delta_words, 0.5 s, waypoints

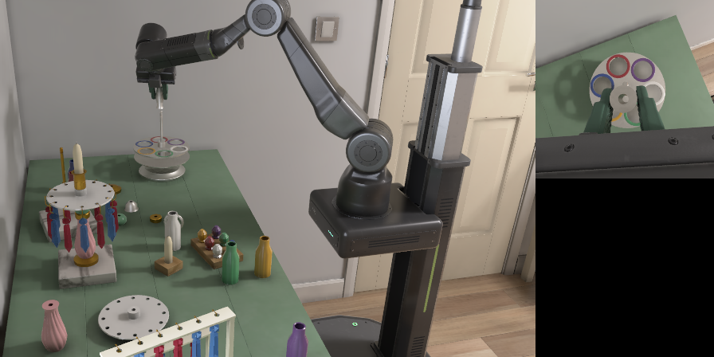R -302 591 1817, 0 87 50, 100 0 0, 26. Base. Camera 867, 2 43 90, 100 -6 0

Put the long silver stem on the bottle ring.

R down 16 away 22 tipaway 0 close 26 B500500500
